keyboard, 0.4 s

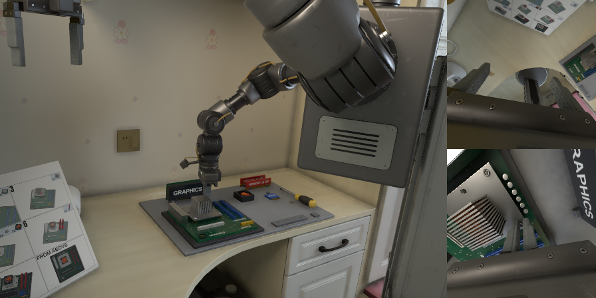R -24 539 1217, 0 100 0, -25 0 97, 8. L -300 45 661, 0 100 0, 41 0 91, 110. Base. Camera 1351, 2 27 96, 100 -7 0

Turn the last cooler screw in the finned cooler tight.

R> e51 x3
